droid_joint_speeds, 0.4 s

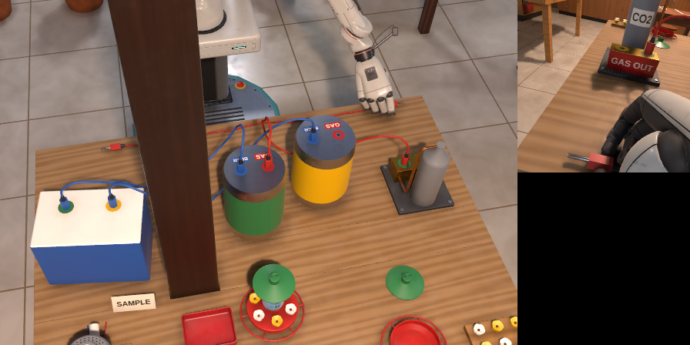R joints -61 42 104 -101 29 154, 464 567 -2, 4 40 -91, 99 -12 -1, 8, tips 24 45 154, 25 86 156, 9 61 106, -14 57 94, -30 55 85. Torso joints 459. Base. Camera 1821 -163 1563, -59 13 -79, 19 98 1

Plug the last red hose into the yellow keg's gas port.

[0.00, 0.00, 0.00, 0.00, 0.00, 0.00, 1.00, 0.005, 0.042, -0.020, 0.007, -0.037, -0.022, 0.000, -0.002, -0.010, 0.000, 0.000, -0.010, 0.002, 0.003, -0.009, 0.000, 0.000, 0.000, 0.000]
